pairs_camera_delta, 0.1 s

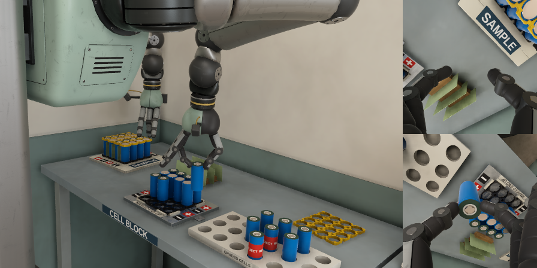R -9 72 1052, -8 93 35, -99 -10 4, 25, tips 0 -22 144, 23 85 143, 0 20 146, -23 84 143. L -175 -12 1458, -5 97 25, 3 -25 97, 46, tips 0 33 144, 23 -103 129, 0 -31 146, -23 -102 129. Base. Camera 511, 5 -97 -25

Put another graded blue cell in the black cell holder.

R: position x=-33 y=-11 z=+38 rotation rx=+2.4 ry=+1.1 rz=+0.1 grip=-15 thumb thumb_x=+0 thumb_y=+25 thumb_z=-11 index index_x=+0 index_y=+4 index_z=-3 middle middle_x=+0 middle_y=-36 middle_z=-19 ring ring_x=+0 ring_y=+4 ring_z=-3 | L: position x=+0 y=+1 z=+0 rotation rx=+0.0 ry=+0.0 rz=+0.1 grip=+1 thumb thumb_x=+0 thumb_y=+0 thumb_z=+0 index index_x=+0 index_y=+0 index_z=+0 middle middle_x=+0 middle_y=+0 middle_z=+0 ring ring_x=+0 ring_y=+0 ring_z=+0 | base forward=+0 left=+0 turn_left=+0.0
